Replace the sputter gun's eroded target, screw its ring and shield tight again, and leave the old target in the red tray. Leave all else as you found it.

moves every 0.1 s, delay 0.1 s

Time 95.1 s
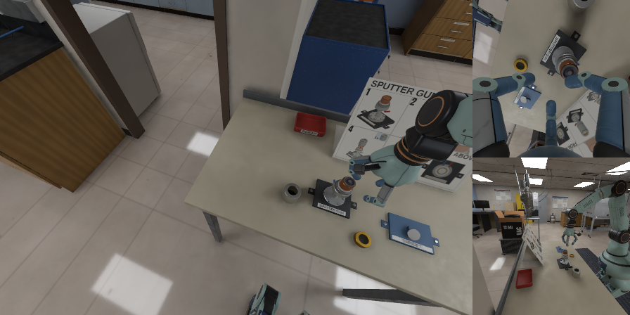C555 R586615309500600500538500593048t500465637i527515633m473516634e558509238

R494504517500518500500t500496503i499499499m502499499
R495506513501518500500t500497500
R497507509501518500500t500500496
R498507505500517500500t500505496i496498498m504498498
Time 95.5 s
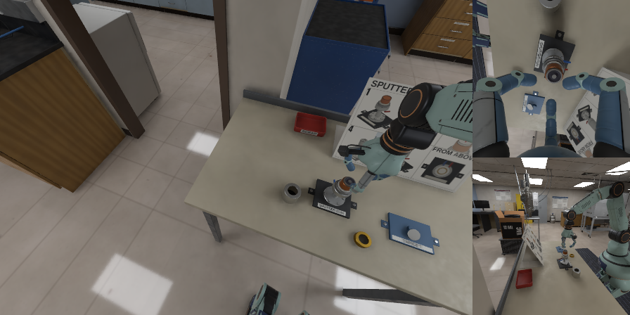C555 R583617316500600500564500577043t500468635i525514632m475514632e559512244

R499506503500513500500t500511495i486492492m514492492
R500504501500508500500t500500499i499499500m501499500
R500502500t500498500i506504503m494504503
hold
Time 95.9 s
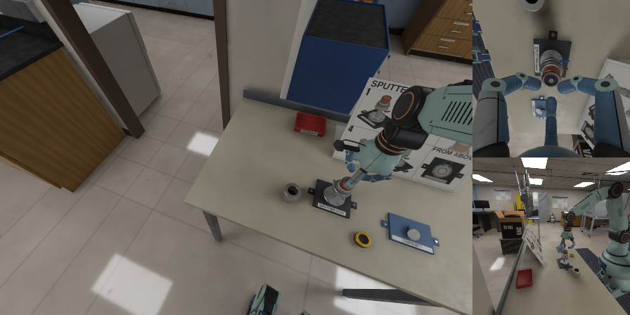C555 R583619317500600500574500567030t500473632i519510629m482510629e559512246

Rm495503502
Ri502501501
R500504500
R500512500
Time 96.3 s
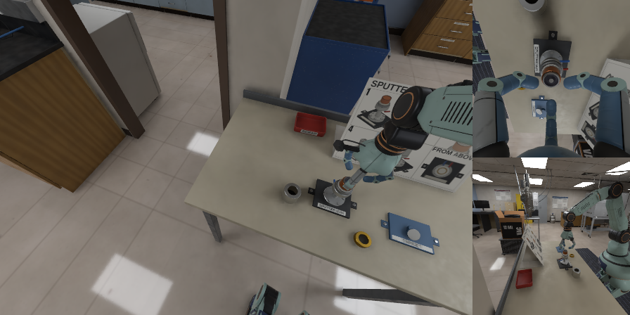C555 R583620317500600500574500567043t500471633i526515632m475515632e559513246

R500516500
R500515500
R500510500501501500500
hold
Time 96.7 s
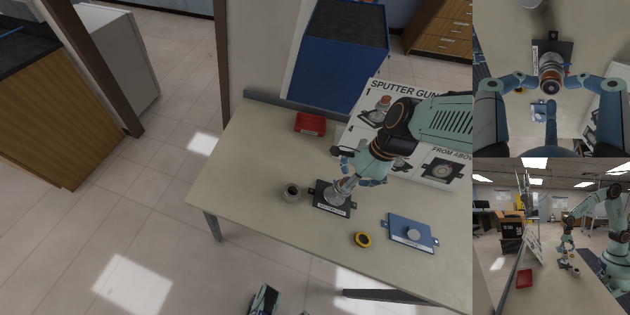C555 R583626317500600500574500567043t500471633i526515633m475515632e560514248

R500500500500500500500
R500500500
hold
Rt500512500i490494500m510494500
Rt500503499i498499499m502499499
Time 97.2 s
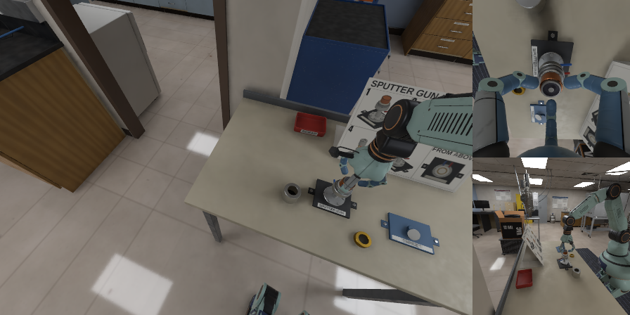C555 R583626317500600500574500567042t500471633i525515633m475515633e560514249

Rt500504498i495497497m504497497
Rt500502500i496498500m504497500
Rt500502501i497498501m503498501
Rt500502501i497498501m503499501
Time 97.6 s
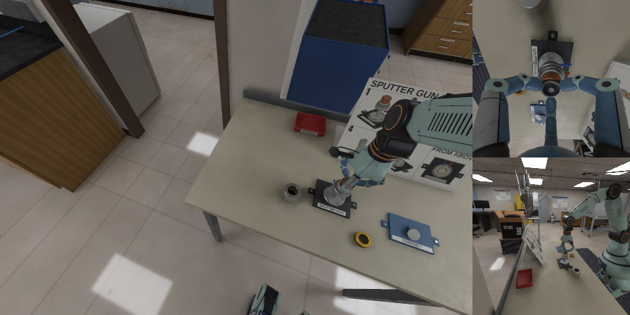C555 R583626317500600500574500567027t500478632i519511632m481511632e560514249

Rt500499499i499500499m501500499
Rt500502498i496498497m504498497
hold
Rt500503499i496498498m504498498
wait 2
R500498500
R500496500
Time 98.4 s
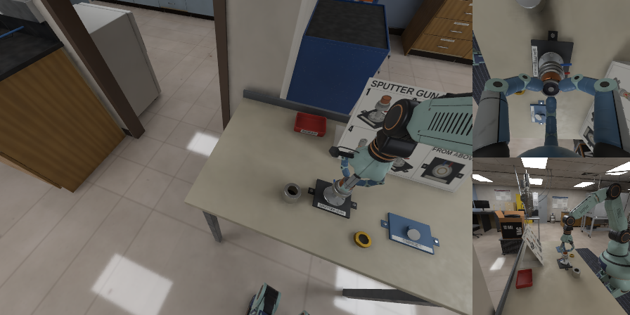C555 R583626317500600500574500567027t500478632i518511632m482510632e560514248

R500494500
R500492501
R498489505501501500500
R495487511502503500500
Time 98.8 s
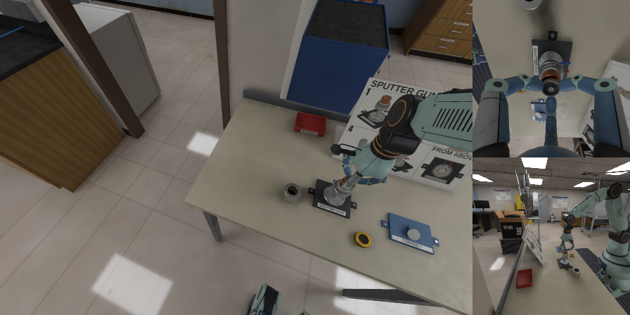C555 R583623317500600500574500567027t500478632i518511632m482510632e560514247

R490489526503505500500
R486494541504506499500
R489498552505505499500
R494499557506506499500
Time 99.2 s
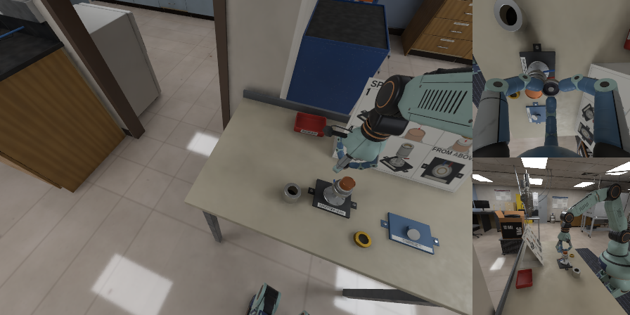C555 R578619331501600505579496561027t500478632i518511632m482510632e559515251

R499500559508506500500
R501501559509506500500
R503500560510506499500
R505500560510506499500
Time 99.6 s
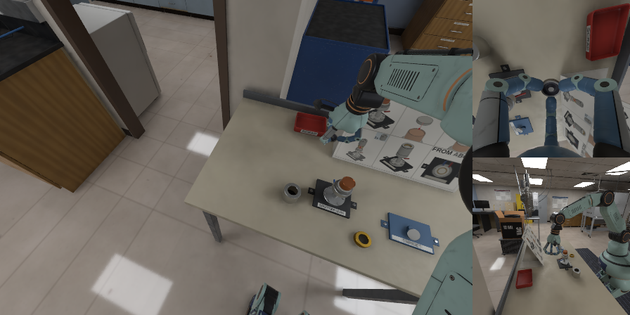C555 R578619357503599515584489553027t500478632i518511632m482510632e559526266

R506501559510506499500
R506504559510506499500
R506509558510505500500
R506516556510505500500
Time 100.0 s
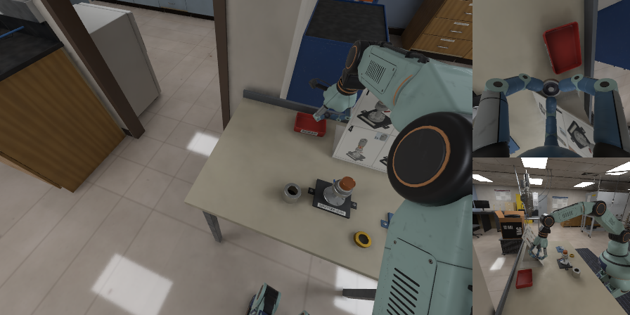C555 R581621386506596529589482542027t500478632i518511632m482510632e560547284

R506527550510506500500
R505536541509506501500
R504539528507506501500
R503536515506505501500
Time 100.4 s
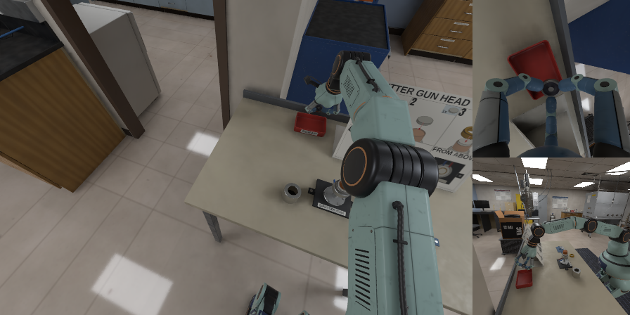C555 R582633403508592538592479533027t500478632i518511632m482510632e560568293

R501528507505504501500
R501518503504503501500
R501509501502502500500
R501503500
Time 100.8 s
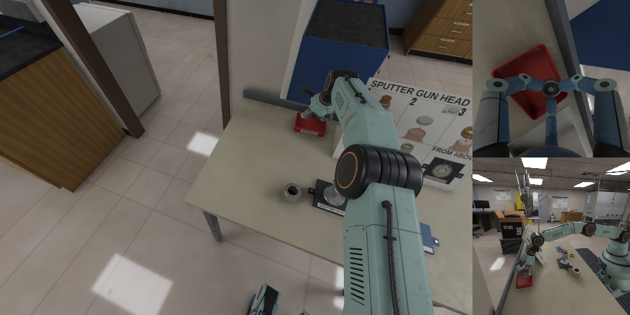C555 R583643406509590543594478526027t500478632i518511632m482510632e561574295

hold
hold
R499508500501503502500
R497517500501507503500
R498521499501509504500
